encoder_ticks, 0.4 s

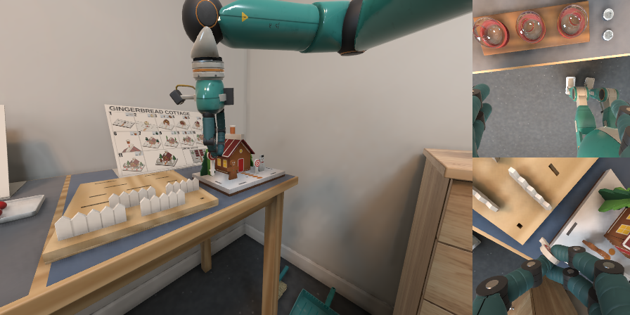R joints 121 75 -81 120 -93 90 -68, 495 -216 123, 21 -16 -96, 74 -62 27, 0, tips 0 -6 144, 12 7 146, -12 1 144. L joints 127 104 -58 120 -55 113 -35, 355 323 296, 0 0 -100, 0 -100 0, 126, tips 0 75 145, 12 -74 147, -12 -74 147. Torso joints 353. Base. Head -34 10. Camera 168 -52 171, 81 -55 -18, -56 -83 0
3429,2906,1125,3419,995,3072,1272,0,0,-6,144,12,7,146,-12,1,144,3495,3229,1394,3414,1422,3330,1647,126,0,75,145,12,-74,147,-12,-74,147,353,0,0,2048,1658,2163

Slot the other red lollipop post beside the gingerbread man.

3420,3038,1109,3354,990,3028,1069,0,0,2,140,12,-4,141,-12,-3,142,3495,3229,1394,3413,1422,3331,1647,126,0,75,145,12,-74,147,-12,-74,147,353,0,0,2048,1657,2165
